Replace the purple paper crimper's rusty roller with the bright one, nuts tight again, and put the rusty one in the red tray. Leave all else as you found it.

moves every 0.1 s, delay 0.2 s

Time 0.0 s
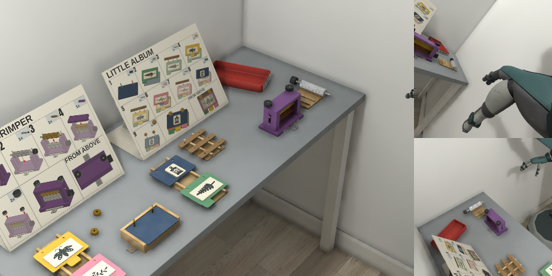C537 R656780650487588545485453587096t515488623i524605624m506606625e657683663

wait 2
Ri501500500
Ri502500500m501500500
Rm502500500
Rm502500500
hold
Ri501500500
hold
Rt500501500i500499500m500499500
R497500502500499500500t500511501i500485501m500488500
R491501505499497499500t500513501i500485501
R483502510497494498500t500514501i500487500m500488500
R475502514494491497500t500513500i500489500m500488500
R469502515492490496500t500513500i500488500m500488500
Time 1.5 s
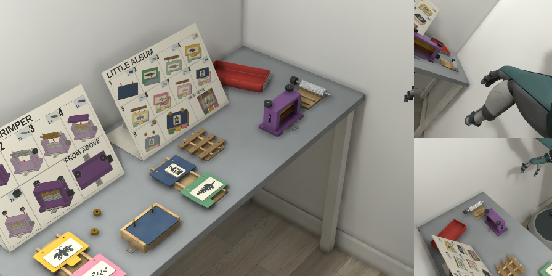C537 R651780653486590542479456587073t515503625i524589625m506593625e653680663

R467502514490489495500t500512500i500488500m500488500
R468502512489490494500t500511500i500488500m500488500
R469501511489490493500t500510500i500495500m500488500
R474501508490492494500t500508500i500495500m500495500
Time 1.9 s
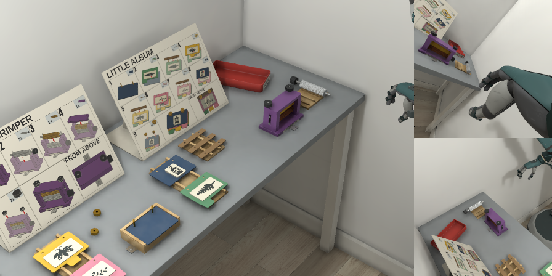C537 R639782657487595529465469588046t515516625i524575625m506579625e642664660

R480501505491494495500t500502500m500495500
R488500503494497497500t500499500i500499500m500499500
Rt501512498i499493499m500492498
Rt500503500i500498500m500498500
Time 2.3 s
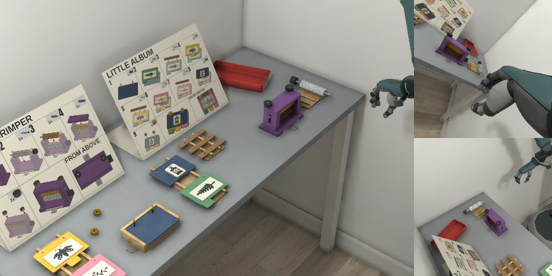C537 R631782660492598516455482588034t515522625i524571625m506571625e636653657

Rt501514497i500493499m500493498
Rt499496501i501503501m500503501
B504500500
Ri500504500 B513500501
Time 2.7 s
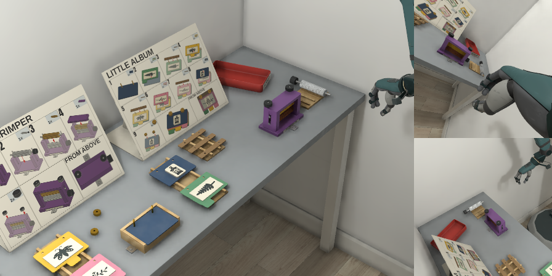C537 R631782660492598516455483588023t515529624i524567625m506567625e636653657

B525500501
B537500501
B548500502
B557500503
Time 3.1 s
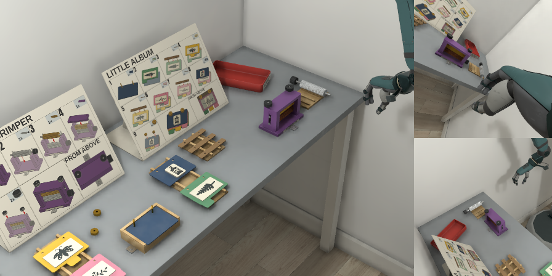C537 R624782666492598516455482587030t515524625i524569625m506570625e629653663

B563500503
B565500503
R499500500 B565500503
B563500503
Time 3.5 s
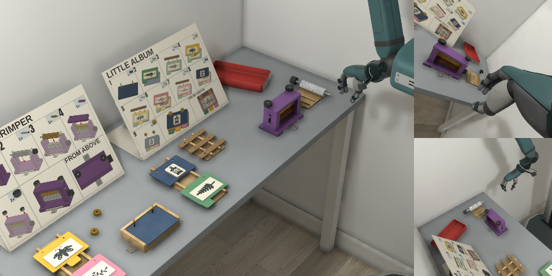C537 R605782684492598516454482587030t515524625i524569625m506570625e611653681

B558500503
B550500502
B540500501
B528500501
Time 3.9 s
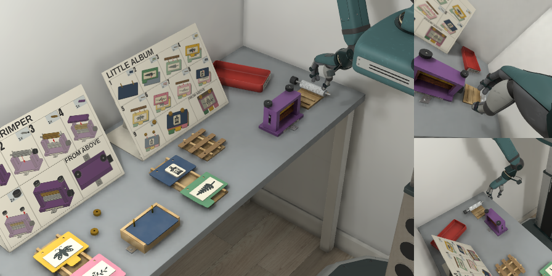C537 R585782703492598515454483587030t515524625i524569625m506570625e593653698

B515500501
hold
hold
hold
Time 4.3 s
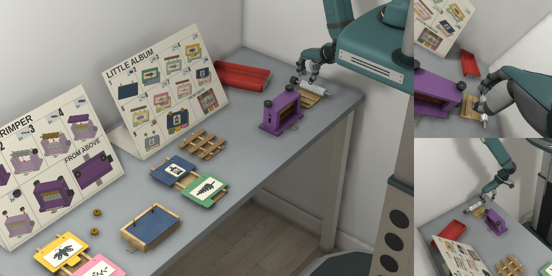C537 R581782706492598515453483587030t515524625i524569625m506570625e587653703

hold
hold
R496505502498499499500
R491510505495498497500
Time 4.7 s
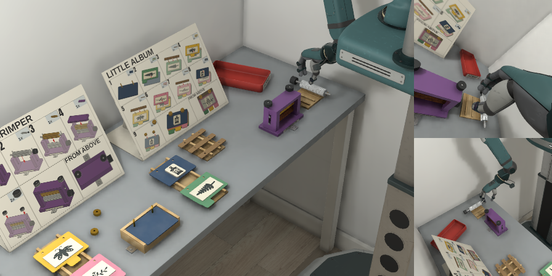C537 R581782706492599515453483587030t515524625i524569625m506570625e587653703

R484517509493497496500
R480520510491496495500
R482518508492497495500
R488512504494498497500
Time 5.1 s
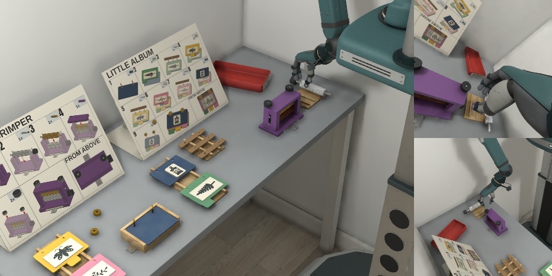C537 R575789709497600506449493586031t515524625i524570625m506570625e584653702

R500506496
R507502489499500499500
R498500485499497500500
R484500484500493500500
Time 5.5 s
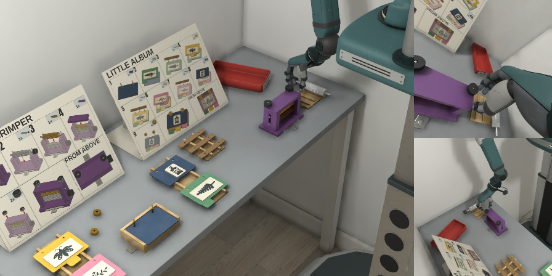C537 R574792707500600500447500585031t515524625i524571625m506570625e583653701

R476501480500491500500
R473501479500490500500i501490499
R474501496i500491499m501494499
R478500517499498500500i500498500m501491498
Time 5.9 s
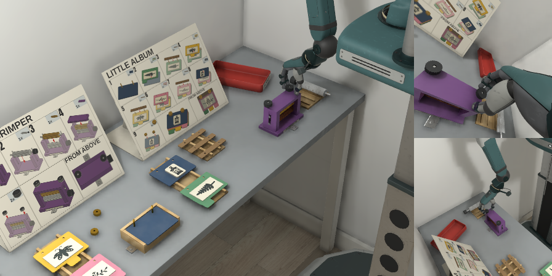C537 R566792702500600501439499579035t515524625i524571625m506577627e575654696

R494500525499503500500i500501500
R513500522500507500500m500500499
R524500519500509500500t499501499m500501500
R526500516501508500500t491503499
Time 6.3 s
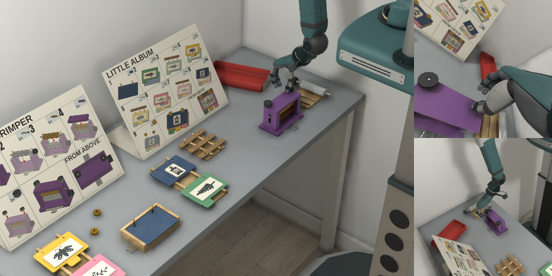C537 R565792710500600499443501582036t525519625i524569625m506569625e577652697

R525500501501505501500t489509498
R521500481t494509498
R504500474501497500500t499502500
R486500478501493500500
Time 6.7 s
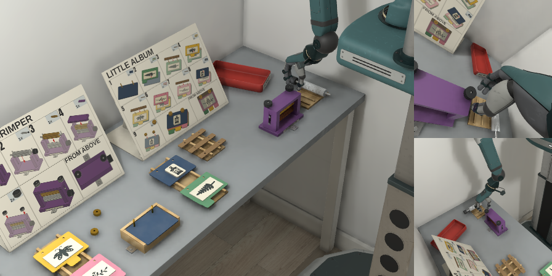C537 R574792707499600500448500585030t513525624i524570625m506570625e583653701

R477501480499490499500t502499501
R474501481499490499500i501489499
R474501496i500490499m501494499
R477500516i500498500m500491498
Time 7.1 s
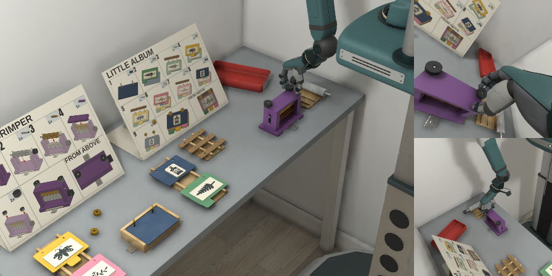C537 R565792702500600500438500578033t515524625i524569625m506574626e575653696

R494499525500503500500i500501500m500497499
R514500522500507500500
R524500519500509500500m500501500
R526500516500508500500t490503499i500501500
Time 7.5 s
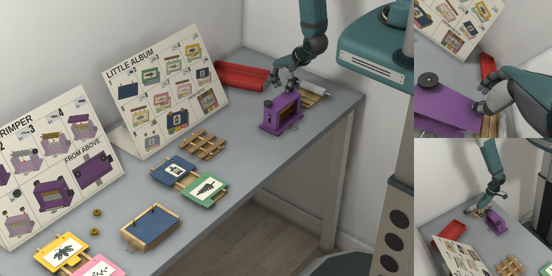C537 R565792710500600499443500582035t525519625i524569625m506569625e577652697

R525500501501505500500
R521500482t494509498
R504500474501497500500t499502499
R486500477500493500500t501500500
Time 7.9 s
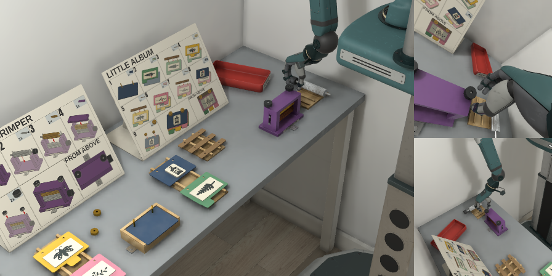C537 R574792708500600500448500585030t513525624i524570625m506570625e583653701

R477501479499491500500
R474501481499490499500i501489499
R474501497i500490499m501493499
R477500517500498500500i500498500m501490499
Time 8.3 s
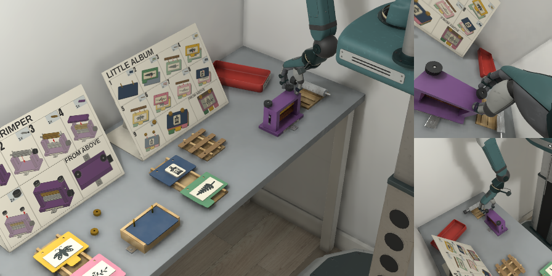C537 R565792702500600500438500578033t514524624i524570625m506575626e575653696

R494499525500503501500m500497499
R514499522500507501500i500502500m500501500
R524499519500509500500m500501500
R526500516500508500500
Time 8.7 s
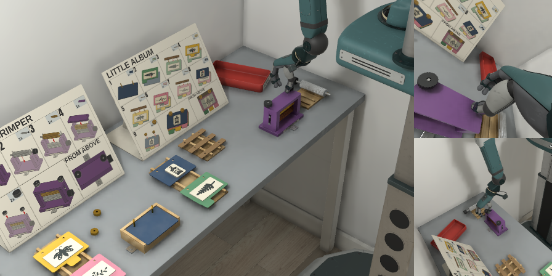C537 R565792710500600500443500582036t525518625i524569625m506569625e577652697

R525500501501505500500t489510499
R521501481t494509499
R504500474500497500500t499502500
R486499478500493500500t501499500
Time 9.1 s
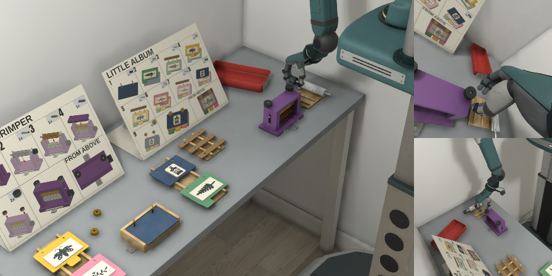C537 R574792708500600500448500585030t513525624i524570625m507569625e583653701

R477500479500490500500
R474501480500490499500t502499500i500489499
R474501496499494499500i499491499
R477500517i500498500m500491498
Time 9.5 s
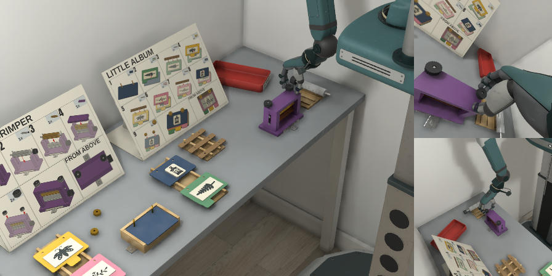C537 R565792702500600500438500578033t515524624i524569625m506574626e575653696

R494500525500503500500i500501500m500497499
R514500522500507500500m500499500
R524499518500509500500m500501500
R526499516500508500500t490503500i500501500
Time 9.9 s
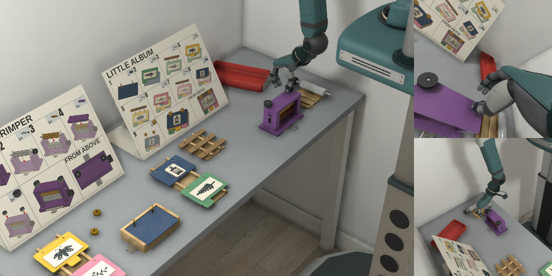C537 R564792709500600500441500581033t524521624i524569625m506569625e577652697

R525500501501505500500t489509499
R521501482t494509499
R504500474500497500500t499502499
R485499478500493500500t501500500
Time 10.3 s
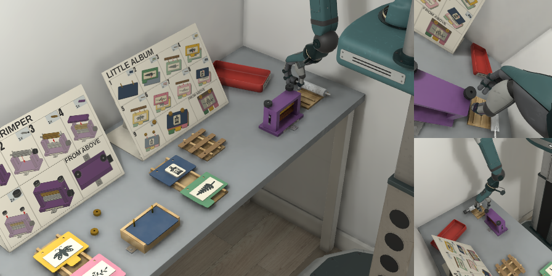C537 R574792709500600500448500585031t514524624i524570625m506570625e583653701

R476501480500491500500
R476501478500490500500i501489499
R484501482i500491499m501494499
Ri500498500m501490499
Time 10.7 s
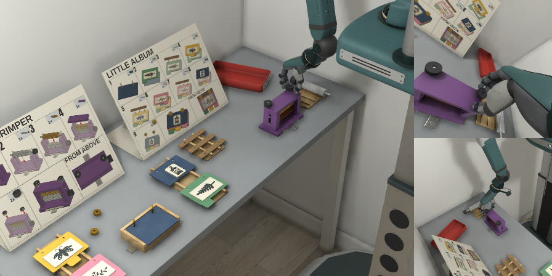C537 R565792701500600501438499578034t515524624i524570625m506576626e575653696

R499500498499499500500i500501500m500493499
R500500500m500495499
R500500500500500500500
Rm499497499
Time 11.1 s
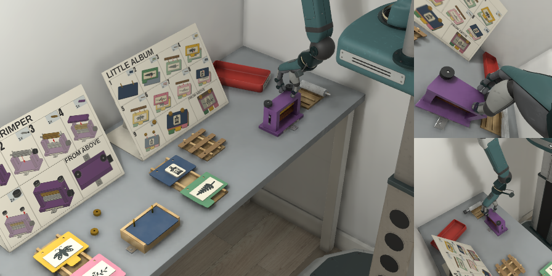C537 R565792700500600500437500578031t515524624i524569625m507570625e574653694

R499500502
R491500515
R484499527500501500500m499500500
R497499527500504500500m500502500
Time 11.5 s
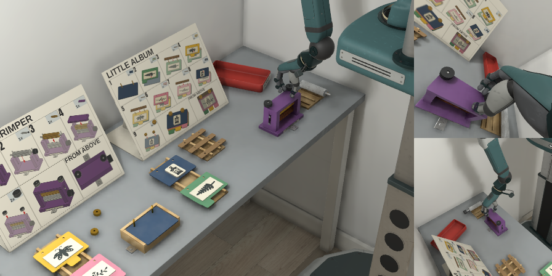C537 R563792702500600500437500578029t515524624i524569625m506567625e574653695

R515499521500507500500m500503500
R525500519500509500500
R526500517500508500500m500501501
R525500502501505500500
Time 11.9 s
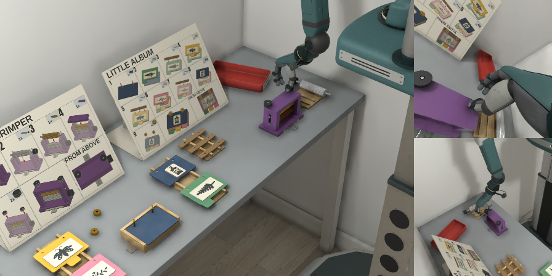C537 R568792711500600499446501584040t522515625i524570625m506569625e579652699

R521500481t493509499
R504500473500497500500t498502500
R486500477500493500500t501500500
R477501479500490500500
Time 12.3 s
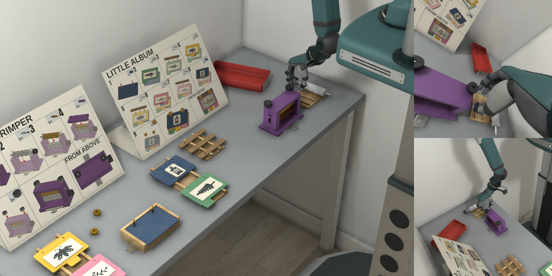C537 R572792706499600500446499584034t513525624i523577626m506569626e582653700

R474501481500490499500i500489499
R474501496499494499500i500491499m501494498
R477500516499499500500i500498500m501491498
R494499525500503500500i500501500
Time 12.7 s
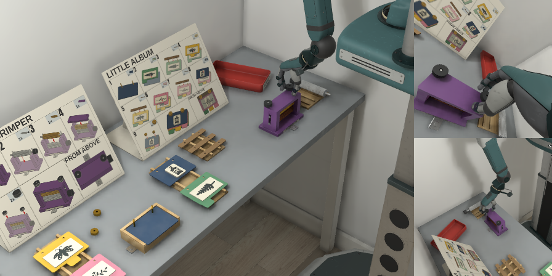C537 R564792702500600500438500578031t515524624i524568625m506572626e574653695

R514499523500507500500m501500500
R524500519500509500500m500501500
R526500516501508500500t490503500
R525500501501505500500t489510499
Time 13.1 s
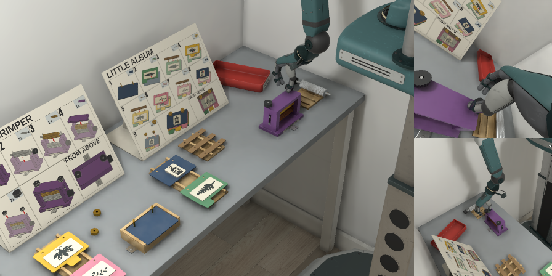C537 R566792710500600499444501583039t525515625i524569625m507569625e580651699

R521500481t494509499
R504500473500497500500t499502499
R485500478500493500500t501500500
R476501480500490500500t502499500
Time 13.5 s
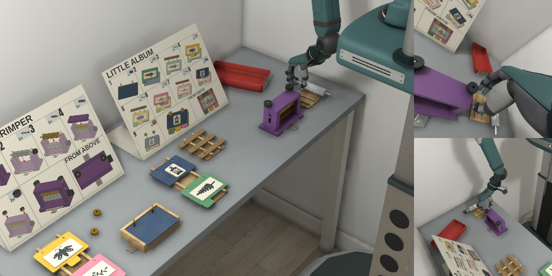C537 R573791707499600500447499585031t513525624i523573626m506570625e582653700

R474501481500490499500i501490499
R474501496i500491499
R477500517499499500500i500498500m500492498
R495499525499504500500i500501500
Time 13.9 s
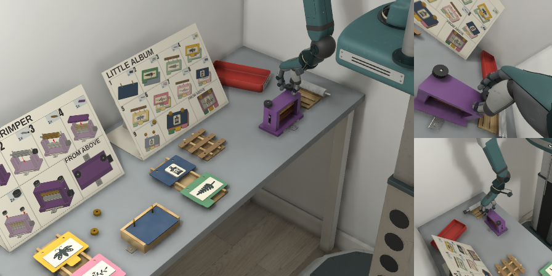C537 R564792702500600500438500578031t515524624i524569625m506572626e574653695

R515499522500507500500m500499500
R524500518501508500500m500501500
R525500516501508500500
R524500501t492510499m500501500
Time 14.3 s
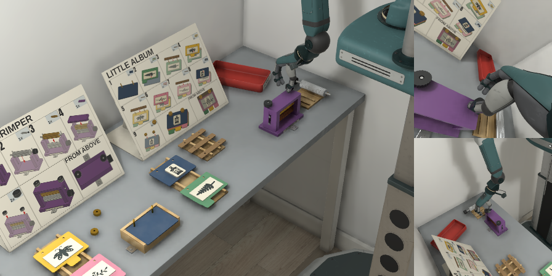C537 R568792711500600500445500584038t517516625i524570625m506569625e580651699

R521501481500502500500
R505500474500497500500t500501500
R486499478500493500500
R477500480500491500500
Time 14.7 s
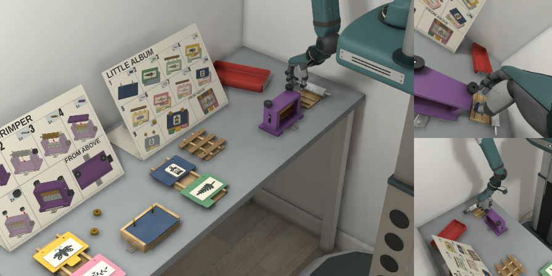C537 R572791706500600500446499584034t514525624i524577626m506570625e582653700

R475501482500491500500i500489499
R475501497499494499500i499492499m501493499
R478500517i500498500m500492499
R494499525500503500500i500501500m500497500
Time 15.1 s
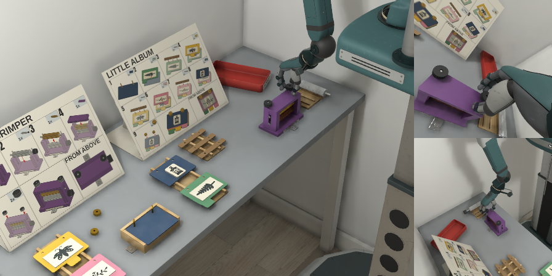C537 R564792702500600500438500578031t515524624i524569625m506572625e574652695

R514500522500507501500m500500501
R524500519500509500500m500501500
R525500518500508500500
R518500507t492510499
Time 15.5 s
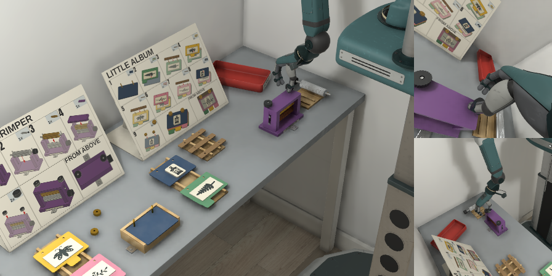C537 R568791712500600499446501584038t517516625i524569625m507570625e580651699

R510501491t498507499
R497500483501497500500t500502500
R487500484501494500500t502500500
R488500491
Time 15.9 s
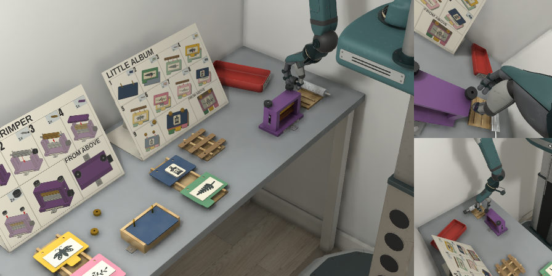C537 R570791709500600500445500584030t514525624i524569625m506570625e581652700

R495500497500498500500t501499500
hold
hold
hold
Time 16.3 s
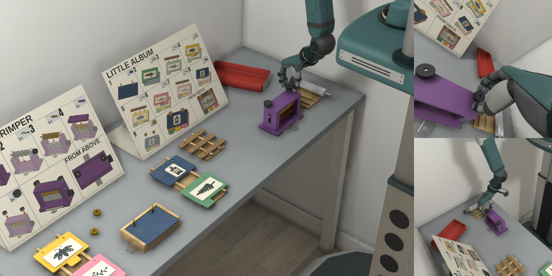C537 R568792707500600500443500582031t515524624i524569625m506570625e578652698

Rt500505500i500495500m500495500
hold
Rt500505500i500495500m500495500
Rt500499500i499500500m500495500
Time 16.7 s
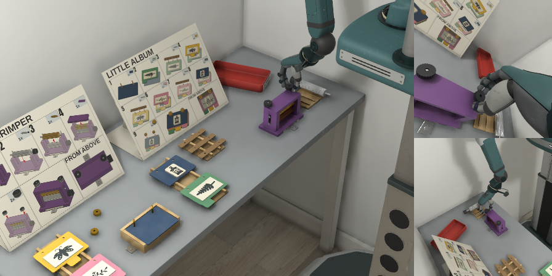C537 R567792707500600500443500582024t515527624i524566625m506566625e578652698

Rt500505499i499497499m500498499
Rt501516495i499492498m500494497
Rt503526491i499488496m499491495
Rt502520494i499491498m499492497
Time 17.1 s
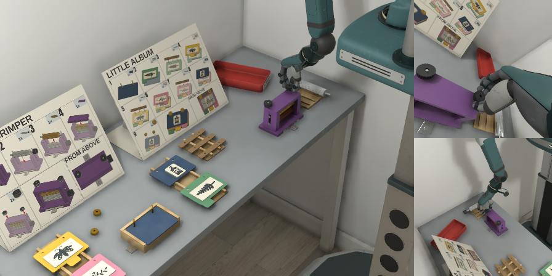C537 R567792707500600500443500582022t515528624i524565625m507564625e578652698

Ri498490497
hold
hold
hold
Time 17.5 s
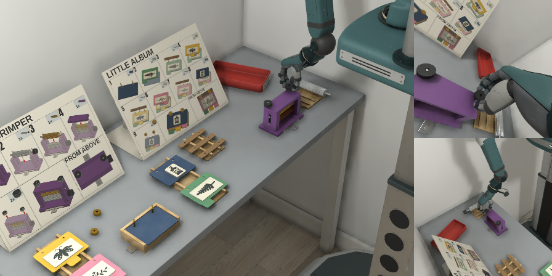C537 R568792707500600500443500582020t515529624i524565625m506564625e578652698

R500498500
R500497500
R500497500
R500496500
R499490501
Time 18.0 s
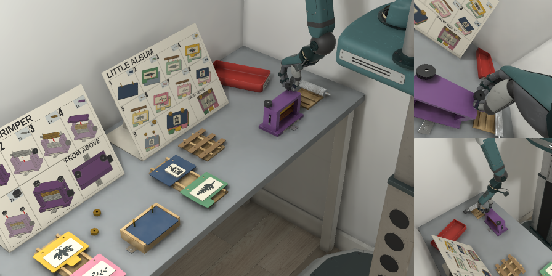C537 R567791707500600500443500582020t515529624i524565625m506563625e579651698

R497485502502500501500
R488491507507498505500
R478503512512497509500
R470515517512496509500t502520494i499489497m500492497
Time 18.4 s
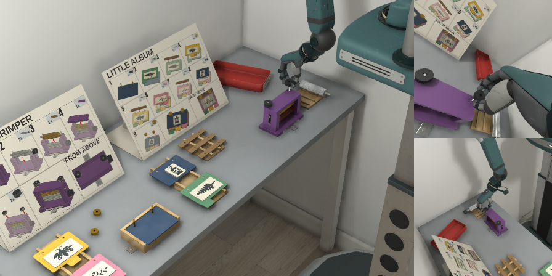C537 R565786709497600505442494581020t515529624i524565625m506563625e578648697

R466522519510496508500t502523492i499487496m500490496
R464529518502496502500t503525491i498486496m500489496
R464534517494496495500t503526490i497485495
R466535517489496491500t504526490m500490496
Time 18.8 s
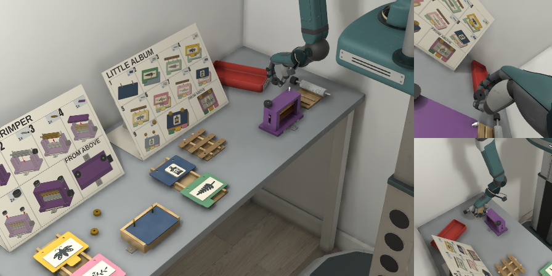C537 R553793716487598517439479577019t514530624i525565625m506563624e573661695

R470533514488497490500
R480527508492498493500
R491520503497499497500
R498510501
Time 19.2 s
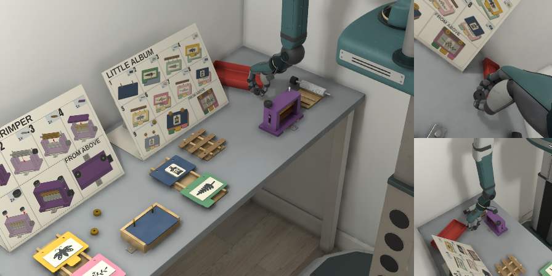C537 R540808722499600502434498575018t514531624i524565626m506562625e571670693

R500503500500500500500t503522492m500492496
Rt503520494i498487496m500493497
Rt503517494i498488496m500494497
Rm500493497
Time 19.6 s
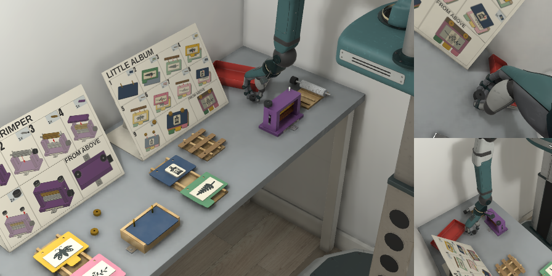C537 R539812722500600500433500575019t514530624i524565626m506563625e570672692

hold
R500501500
R501505499502500502500
R501507498
R501508498502500502500
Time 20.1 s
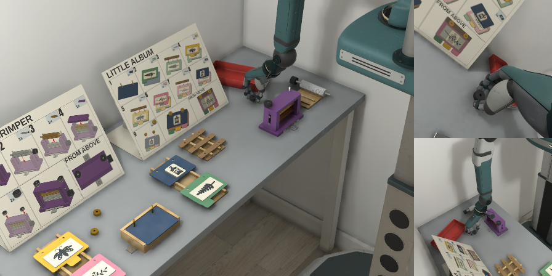C537 R539813722499600501433498575019t515530624i524565625m506563624e571674692

R501506499502500502500
hold
hold
Rt503520494
